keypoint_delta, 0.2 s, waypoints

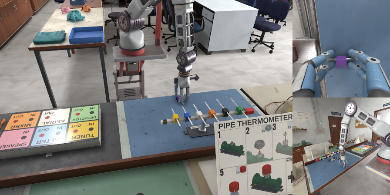R 204 703 976, 0 100 0, 21 0 -98, 35, tips 18 -25 147, 18 26 147, -18 26 147, -18 -26 147. Base. Camera 681, 0 59 81, 100 0 0

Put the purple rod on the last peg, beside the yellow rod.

R500504500503500490499499508t500506500i500496500m500495500r500506500 B500500500
